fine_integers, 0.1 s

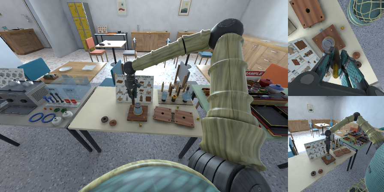R 683 -219 275, 0 0 -100, -18 98 0, 21. Base. Head -27 41. Camera 126 -38 772, 67 -34 -65, -45 -89 0
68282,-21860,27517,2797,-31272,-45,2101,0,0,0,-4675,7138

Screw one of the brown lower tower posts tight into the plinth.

67370,-19351,22114,6252,-30819,-160,28,0,0,4,-4671,7139
